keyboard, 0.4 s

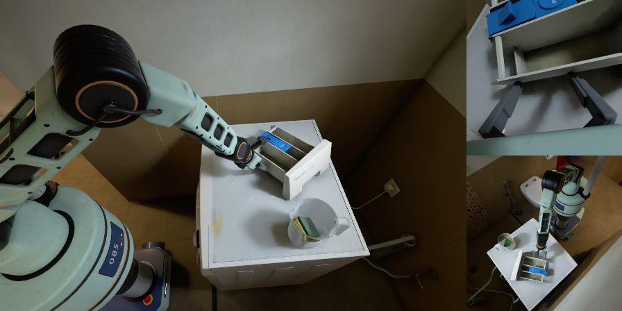R 76 685 472, 40 84 37, 67 0 -74, 79. Camera 733, -2 81 59, 100 2 0

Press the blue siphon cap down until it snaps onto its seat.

> d36 w30 e11
